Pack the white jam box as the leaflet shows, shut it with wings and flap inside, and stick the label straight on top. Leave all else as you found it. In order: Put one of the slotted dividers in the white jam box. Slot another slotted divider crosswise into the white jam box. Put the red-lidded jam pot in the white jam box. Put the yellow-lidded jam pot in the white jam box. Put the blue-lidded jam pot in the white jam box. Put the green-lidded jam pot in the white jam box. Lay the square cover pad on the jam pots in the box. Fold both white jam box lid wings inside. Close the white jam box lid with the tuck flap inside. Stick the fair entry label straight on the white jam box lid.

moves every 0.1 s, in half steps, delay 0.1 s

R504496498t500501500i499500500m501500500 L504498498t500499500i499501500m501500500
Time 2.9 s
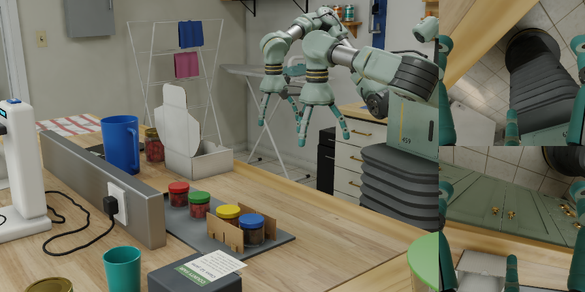C516 R544594667500600500540500408142t500418647i571541647m429541647e595518714 L564588583500600500460500592142t500582647i571459647m429459647e610542531

R504494500t500509500i492496500m508496500 L504494498t500491500i492505500m508505500
R504490500t500512500i490494500m510494500e492506502 L504492498t500488500i490506500m510506500
R502490500t500511500i491494500m509494500e492508504 L502490500t500489500i490505500m510506500
Rt500508499i491495499m509495499 Lt500492500i491505500m509505500
Rt500506500i491495500m509495500 Lt500494500i490505500m510506500
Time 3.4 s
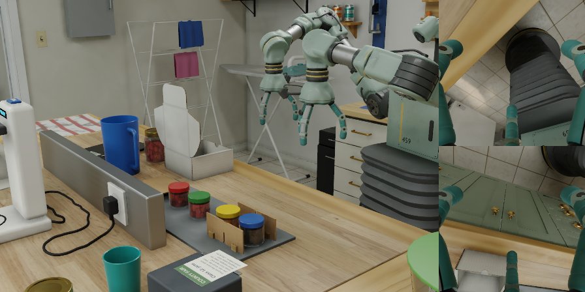C516 R544593667500600500540500408124t500430647i561535647m439535647e595519714 L564587582500600500460500592124t500570647i561465647m439465647e610541531

Rt500505500i491495500m509495500 Lt500495500i490506500m510506500
Rt500506500i490494500m510494500 Lt500495500i491506500m510505500
Rt500507500i490494500m510494500 Lt500493500i490506500m510506500
Rt500508500i490494500m510494500 Lt500492500i490506500m510506500
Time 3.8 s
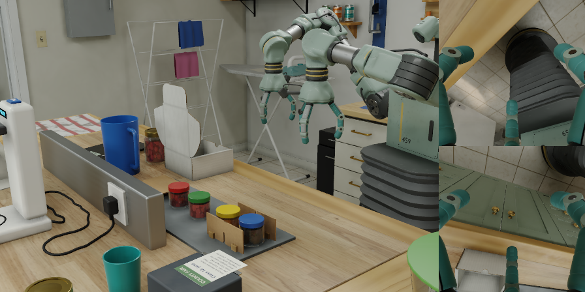C516 R544593667500600500540500408103t500437647i550529647m450529647e594519715 L564587583500600500460500592102t500563647i550471647m451472647e610541531

R504496498t500508500i490494500m510494500 L504496498t500492500i490506500m510506500
R506494498t500508500i490494500m510494500 L506496498t500492500i490506500m510506500
Rt500508500i490494500m510494500 Lt500491500i489506500m510506500
Rt500508500i489494500m511494500 L506496498t500492500i489506500m511506500
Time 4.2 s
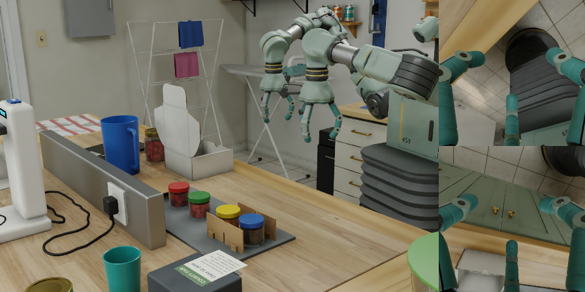C516 R544593667500600500540500408077t500447647i538522647m462522647e595519715 L564587583500600500460500592077t500553647i538478647m462478647e611541531

Rt500511500i489494500m511494500 Lt500489500i489506500m511506500
Rt500512500i489494500m511494500 Lt500488500i489506500m511506500
Rt500512500i491494500m509494500 Lt500488500i495503500m505503500
Rt500512500i495497500m505497500 Lt500487500i495503500m505503500
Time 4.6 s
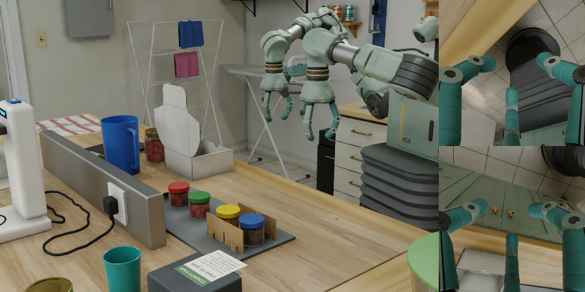C516 R545593667500600500540500408050t500460647i525515647m475515647e595519715 L565587582500600500460500592049t500540647i525485647m475485647e611541531

Rt500513500i496498500m504498500 Lt500487500i496502500m504502500
R504494500t500501500i497498499m503498499 L504496498t500498499i496502499m504502499
R504484500t500504498i492496497m508496497e496490496 L504486500t500495498i491505497m509505497e498490502
R504470498t500502499i499499499m501499499e494474496 L504472500t500497499i498501499m502501499e498476502
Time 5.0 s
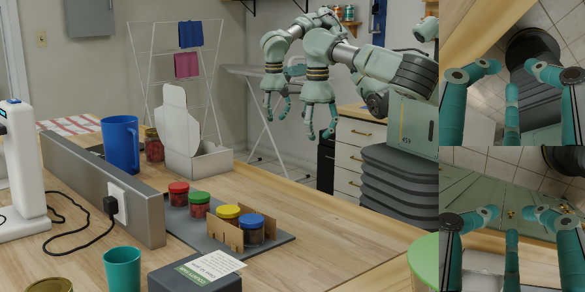C516 R545593667500600500540500408032t500473647i519511647m481511647e595519715 L565587582500600500460500592032t500526647i520488647m480488647e611541531

R502456498t500507498i495497498m505497498e494458496 L504456500t500492499i495503498m505503498e498460502
R502444498t500509497i492495496m508495496e496450496 L504444498t500491497i492505496m508505496e498450502
R504438500t500510497i489494495m511494495e498448494 L502438498t500502501i502499501m498499501e500446504
R504440500t500497502i505503502m495503502e498450496 L502440498t500502501i506497502m494497502e500448504
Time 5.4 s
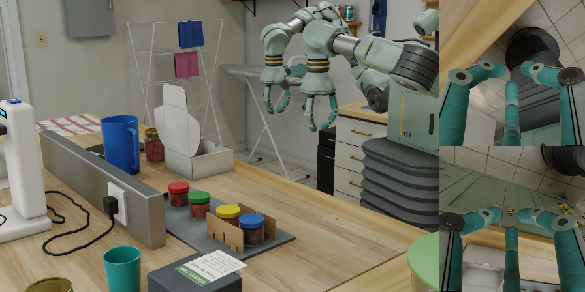C516 R544586667500600500540500408019t500479644i513508644m487508644e595513714 L565580582500600500460500592018t500520645i513492644m487492644e611535531

R504446498t500496503i510506504m490506504e496452496 L504446500t500503502e498452504
R502450498e494454496 L504450500e498454502
R502450498e494454496 L502450500e498454502
R502450500e494452496 L502450498e498454502
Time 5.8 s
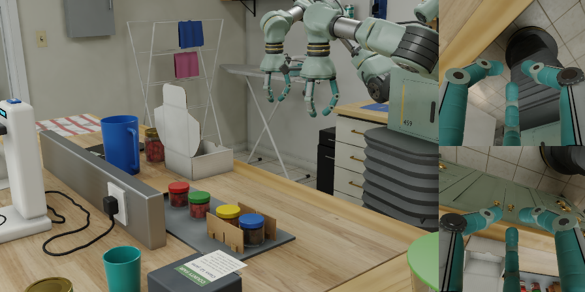C516 R545576667500600500540500408026t500478646i517510646m483510646e595503714 L565570582500600500460500592027t500522646i518490646m482490646e611525531

R504450500e494452496 L504450498e498454502
R504450500e494452496 L504452498e498456500
R504450498e494454496 L504452500e498456502
R504450498e494454496 L502450500e498454502
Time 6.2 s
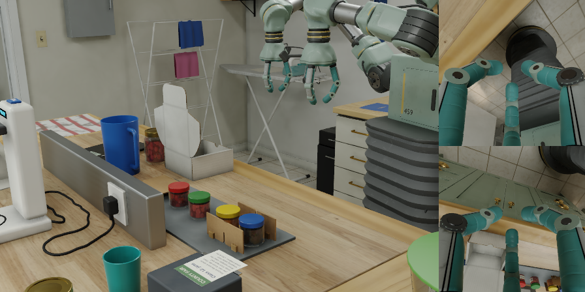C516 R544567667500600500540500408028t500478646i519511646m481511646e596495714 L565561582500600500460500592027t500522646i519489646m481489646e611516531

R504450498e494454496 L504450500e498454502
R504452500e492454498 L504454498e496456500
R504462500e490456498 L504462498e494462496
R502476498e490472498 L502476498
